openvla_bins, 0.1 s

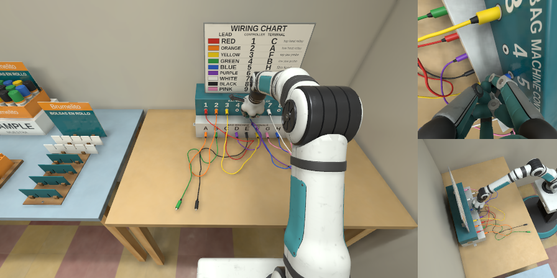R 193 -105 933, 1 41 91, 95 -28 12, 14, tips 0 24 104, 8 -4 147, 4 8 147, 4 -11 125, 23 10 79. Base. Head 0 45. Camera 1557, 0 -71 -71

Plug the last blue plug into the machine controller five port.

128 128 128 128 128 128 43 128 128 128 128 128 128 128 128 128 128 128 128 128 128 128 128 128 128 128 128
